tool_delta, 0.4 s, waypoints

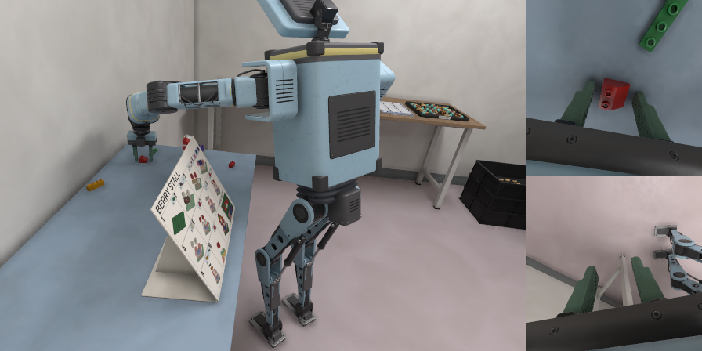R 237 498 1703, 0 100 1, 69 1 -72, 44. L -457 667 1305, 0 100 0, 99 0 16, 50. Base. Camera 681, 5 47 88, 100 -9 0

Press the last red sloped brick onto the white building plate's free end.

R500500500 L499499501500500500460 B500500500
